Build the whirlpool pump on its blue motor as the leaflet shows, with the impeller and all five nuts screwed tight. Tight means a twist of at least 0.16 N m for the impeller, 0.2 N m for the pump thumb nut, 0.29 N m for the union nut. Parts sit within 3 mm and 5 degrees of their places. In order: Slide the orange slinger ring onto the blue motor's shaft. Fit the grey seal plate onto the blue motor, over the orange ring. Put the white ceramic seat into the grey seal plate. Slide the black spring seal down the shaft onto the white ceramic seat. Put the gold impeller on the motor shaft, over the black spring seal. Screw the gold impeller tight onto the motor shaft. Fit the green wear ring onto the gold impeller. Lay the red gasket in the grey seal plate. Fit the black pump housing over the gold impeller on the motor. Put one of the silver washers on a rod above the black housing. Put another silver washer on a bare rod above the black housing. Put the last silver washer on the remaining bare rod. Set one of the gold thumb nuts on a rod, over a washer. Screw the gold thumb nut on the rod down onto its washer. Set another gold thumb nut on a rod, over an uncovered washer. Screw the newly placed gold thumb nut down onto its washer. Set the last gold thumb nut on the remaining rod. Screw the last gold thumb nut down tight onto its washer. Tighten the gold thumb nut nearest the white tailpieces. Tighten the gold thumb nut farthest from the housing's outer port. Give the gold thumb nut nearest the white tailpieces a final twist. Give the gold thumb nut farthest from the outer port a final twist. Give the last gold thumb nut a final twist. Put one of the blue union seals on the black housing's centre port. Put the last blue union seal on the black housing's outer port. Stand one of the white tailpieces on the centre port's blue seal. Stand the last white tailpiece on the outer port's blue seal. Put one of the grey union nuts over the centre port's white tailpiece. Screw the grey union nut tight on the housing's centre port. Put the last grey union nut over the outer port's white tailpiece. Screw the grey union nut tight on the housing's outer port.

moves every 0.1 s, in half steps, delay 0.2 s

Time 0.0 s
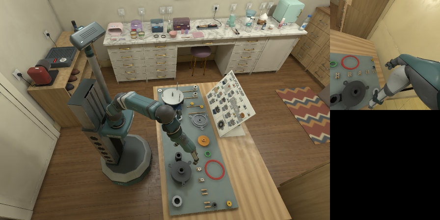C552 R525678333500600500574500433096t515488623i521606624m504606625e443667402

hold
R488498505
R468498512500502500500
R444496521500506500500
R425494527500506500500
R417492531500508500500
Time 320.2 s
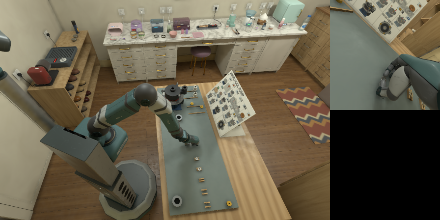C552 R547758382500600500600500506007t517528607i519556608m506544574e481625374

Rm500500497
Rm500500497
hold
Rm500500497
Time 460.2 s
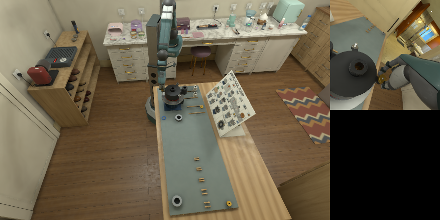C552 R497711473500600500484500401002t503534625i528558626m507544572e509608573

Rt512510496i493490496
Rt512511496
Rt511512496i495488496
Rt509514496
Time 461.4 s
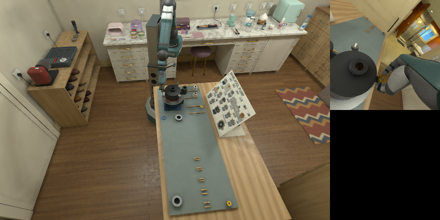C552 R497711473500600500484500401016t516525624i516568625m507544572e509608573

Rt500510500i501491499
Rt507513499i494488497
Rt510513498i493487496
R500500500t511508499i495491497
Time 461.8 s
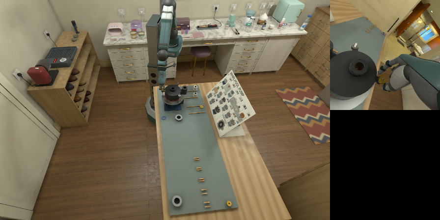C552 R497711473500600500484500401007t499531624i531561626m507544572e509608573

Ri495492497
Rt512507498i494492496
Rt512509497i493491496
Rt512510497i493490496
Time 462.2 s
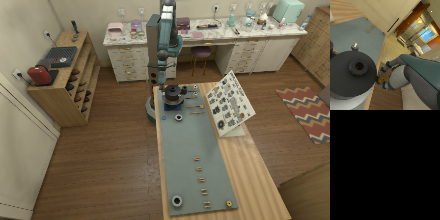C552 R497711473500600500484500401002t502535624i528558626m507544572e509608573

Rt512511496i494489496
Rt511512496i495488496
Rt510513496
Rt508514496i499487496
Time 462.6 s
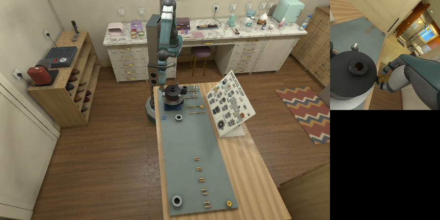C552 R497711472500600500484500401009t510530625i520563626m507544572e509608573

Rt503499500i499502500
Rt502496500i499505500
Rt500495500
Rt494497500i504502500
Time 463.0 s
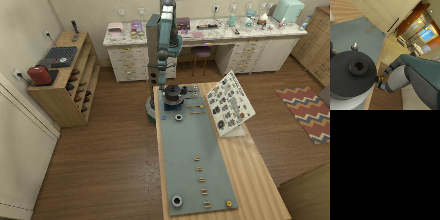C552 R497711472500600500484500401010t516529625i515564626m507544572e509608573

Rt487501500i511498500
Rt484506500i515494500
Rt488508499i512492499
Rt496509499i504492499
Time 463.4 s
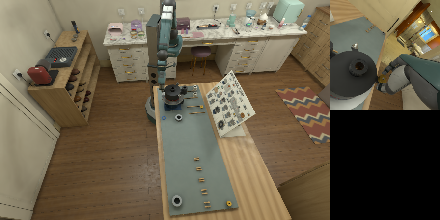C552 R497711473500600500484500401016t511525625i520568626m507544572e509608573

Rt505511499i497489498
Rt509513499i493487497
Rt511508499i494491497
hold
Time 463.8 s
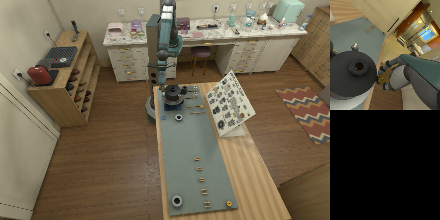C552 R497711473500600500484500401002t501534624i530558625m507544572e509608573

Rt512508498i495492496
Ri494491496
Rt512510497i493491496
Rt512510496i493490496
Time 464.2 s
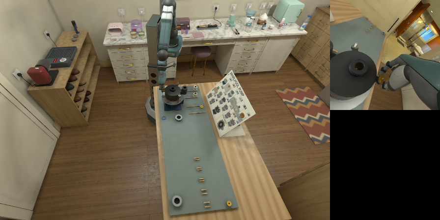C552 R497711473500600500484500401004t504533624i527559626m507544572e509608573

Rt512511496i494489496
Rt511513496i496488496
hold
Rt503500500i498501500
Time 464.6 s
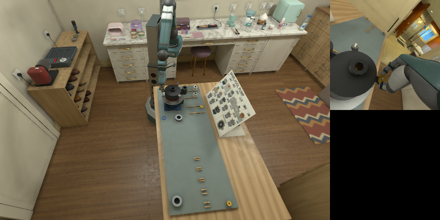C552 R497711472500600500484500401009t510530624i520563626m507544572e509608573

Rt502497500i499503500
Rt501495500i499504500
Rt497496500i502503500
Rt490499500i509500500
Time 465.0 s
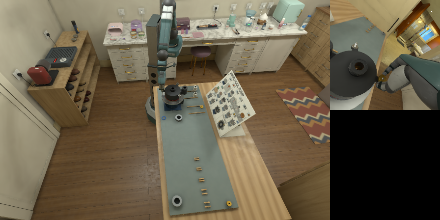C552 R497711473500600500484500401012t516528625i515566626m507544572e509608573

Rt485504500i514496500
Rt485508500i514493500
Rt492509499i507492499
Rt501511499i499490498
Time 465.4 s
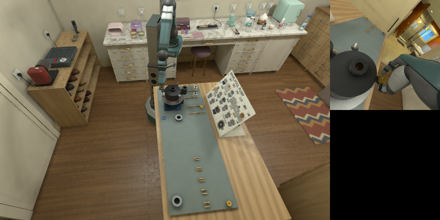C552 R497711473500600500484500401015t508526625i523567626m507544572e509608573

Rt509513498i494487497
Rt510512498i493488496
Rt511507499i495491497
Rt511507499i494492497
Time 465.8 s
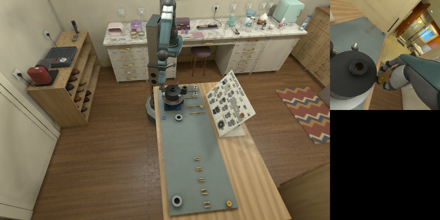C552 R497711473500600500484500401001t501535624i529558625m507544572e509608573

Rt512508498
Rt512509497i493491496
Rt513510497i494490496
Ri494489496
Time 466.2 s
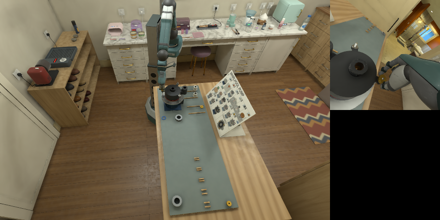C552 R497711473500600500484500401004t504533624i526560626m507544572e509608573

Rt511512496i495488496
Rt510513496
hold
Rt503498500i499502500
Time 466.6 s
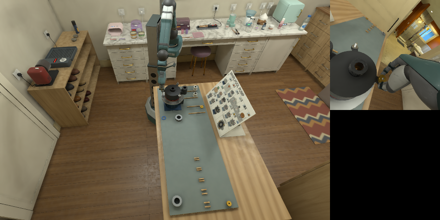C552 R497711472500600500484500401009t512530625i518564626m507544572e509608573

Rt501495500i499505500
Rt499495500i500504500
Rt493498499i506502499
Rt486502500i512498500
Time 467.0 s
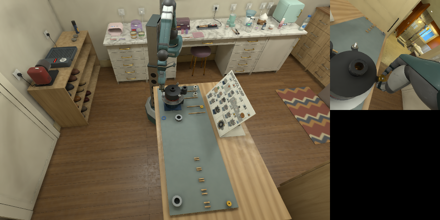C552 R497711473500600500484500401013t517527625i515566626m507544572e509608573

Rt484507500i515494500
R500500500t489508500i511493500
Rt498510499i502491499
Rt506512499i495488498
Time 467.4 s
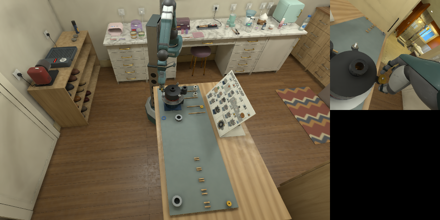C552 R497711473500600500484500401015t507526625i524567626m507544572e509608573

Rt510513498i493487496
Rt511508499i495491497
Rt511507499i495491497
Rt511507499i494492497
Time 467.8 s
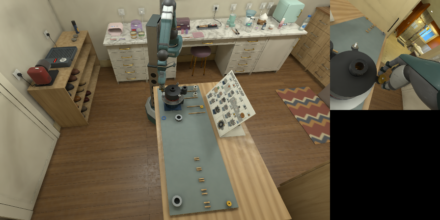C552 R497711473500600500484500401001t502535624i528558626m507544572e509608573

Rt512508498i494491496
Rt512510497i493491496
Rt513511496i494490495
Rt512512496i494489496
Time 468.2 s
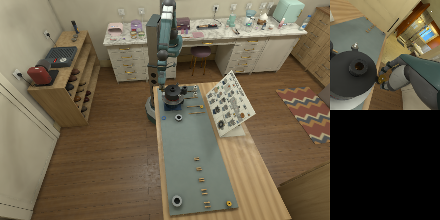C552 R497711473500600500484500401004t504533625i526560626m507544572e509608573

Rt510513496
Rt508514496
Rt503499500i498501500
Rt502496500i498504500
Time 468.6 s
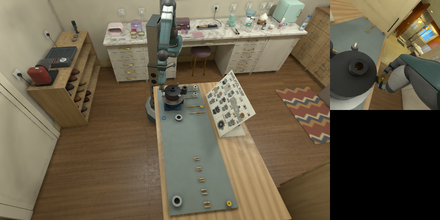C552 R497711473500600500484500401010t514530625i517564626m507544572e509608573

Rt501495500
Rt496497499i503502499
Rt489500500i510499500
Rt485505500i515496500
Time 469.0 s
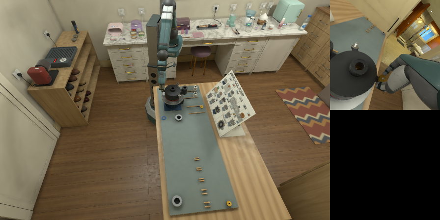C552 R497711473500600500484500401013t517527625i515567626m507544572e509608573

Rt486507500i514493500
Rt494509499i506492499
Rt503511499i498489498
Rt509513499i493487497
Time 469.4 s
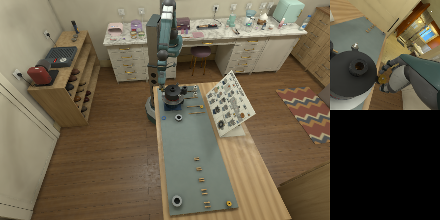C552 R497711473500600500484500401013t504527625i527566626m507544572e509608573

Rt511509499
Rt511508499i494492497
hold
Rt511508498i494491496
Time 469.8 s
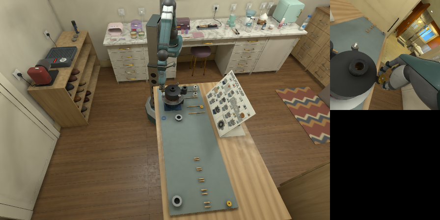C552 R497711473500600500484500401001t502535624i529558626m507544572e509608573

Rt511509497i494491496
Rt511510497
Rt511511497i495490496
Rt510512496i495489496
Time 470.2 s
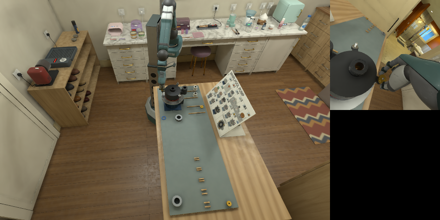C552 R497711473500600500484500401005t505532625i526560626m507544572e509608573

Rt510512496
Rt503499500i497501500
Rt501497500i500503500
Rt499496500i500505500
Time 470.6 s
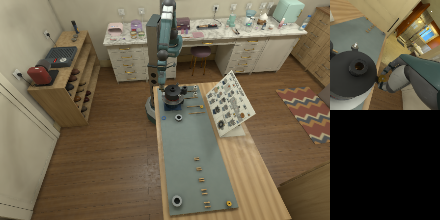C552 R497711472500600500484500401009t511530624i519564626m507544572e509608573

Rt497497500i502503500
Rt493500500i507500500
Rt489504500i511496500
R500500500t489506500i511493500
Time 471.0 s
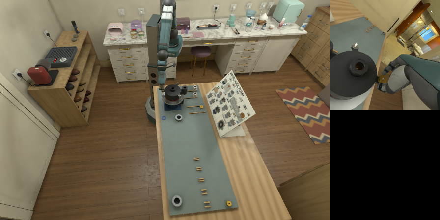C552 R497711473500600500484500401015t512526624i518568626m507544572e509608573

Rt493507499i506493499
Rt501509499i499491498
Rt508512499i494488497
Rt510513499i493487497
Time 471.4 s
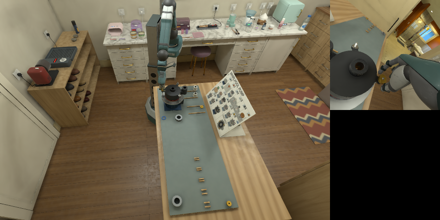C552 R497711473500600500484500401008t500531625i531562626m507544572e509608573

Rt511508500i495491498
hold
Rt510508499
Ri495491496
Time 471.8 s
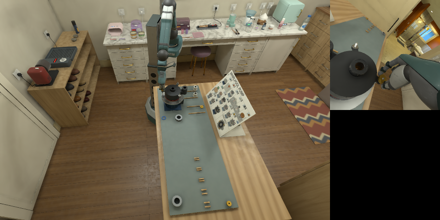C552 R497711473500600500484500401002t502535625i528558626m507544572e509608573

Rt509509498
Rt509509498
Ri496491497
Rt509510498
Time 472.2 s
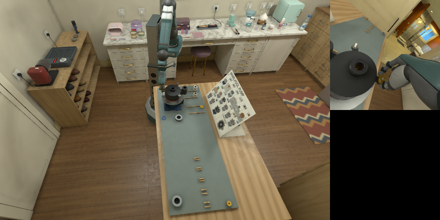C552 R497711473500600500484500401004t504533625i527560626m507544572e509608573

hold
Rt504510498i498491497
Rt499503499i501498499
Rt495498499i503503499
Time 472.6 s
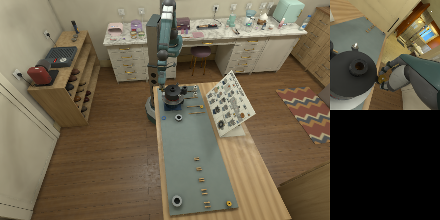C552 R497711473500600500484500401006t506532625i526561626m507544572e509608573

Rt497497500i502504500
Rt502495500i498505500
Rt508494500i492506500
Rt512495500i489504500
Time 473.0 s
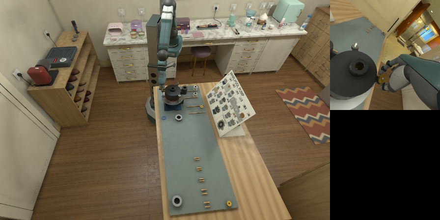C552 R497711473500600500484500401007t503531624i528562625m507544572e509608573

Rt499500500i501500500
Rt501500500i499500500m500500501
Rt504499500i496501500m499500502
hold
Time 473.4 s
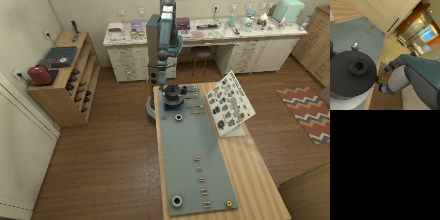C552 R497711473500600500484500401016t511525625i520568626m507544572e509608573

Rt504500500i496500500
Ri498499500
Rt501501500
hold
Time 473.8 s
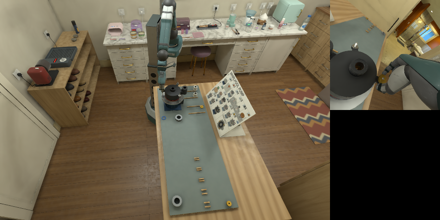C552 R497711473500600500484500401016t514525625i516569626m506544574e509608573

hold
R500478500
R503454503
R520442522500496500500
R540442542500494500500
R552450555500490500500
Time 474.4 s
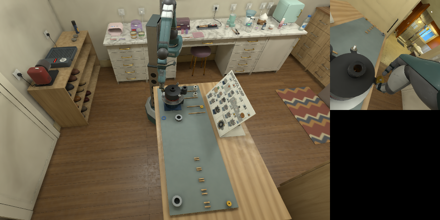C552 R497706473500600500484500401016t515526625i515568626m506544574e509606575

R560458562503488500500
R564462566503488500500
R567464566501488499500
R568464568501486499500
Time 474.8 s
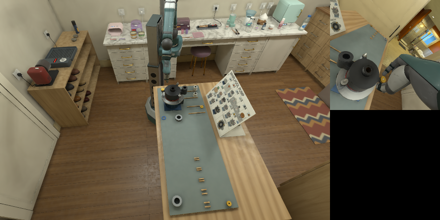C552 R506696482500600499490499401016t515526625i515568626m506544574e514599589

R568464568501486499500
R567464566501484499500
R570464566501482499500
R570464566501482499500
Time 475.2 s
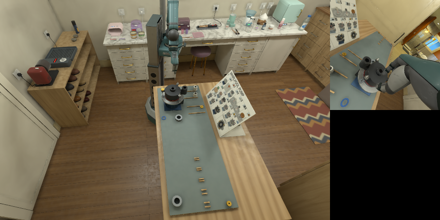C552 R521687499500600500501500400016t515526625i515568626m506544574e516595606

R570464566501482499500
R568466565501480499500
R564468560501482499500
R552474550501484499500
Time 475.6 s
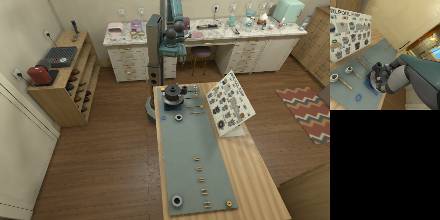C552 R535679513500600499514499401016t515526625i515568626m506544574e516594622

R539482535503488500500
R524490518
R511496506501498499500
R506500500
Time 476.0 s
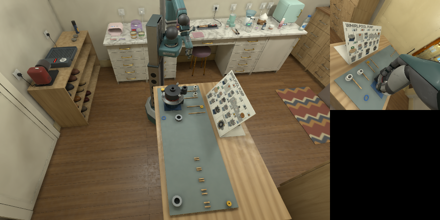C552 R545674524499600500526500403016t515526625i515568626m506544574e513595632

hold
hold
hold
B500500499
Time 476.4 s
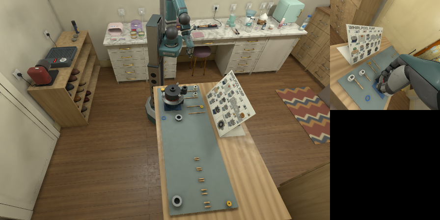C552 R546673524500600500526500404016t515526625i515568626m506544574e513595633

B500500496
B500500492
B500500488
B500500484
B500500480
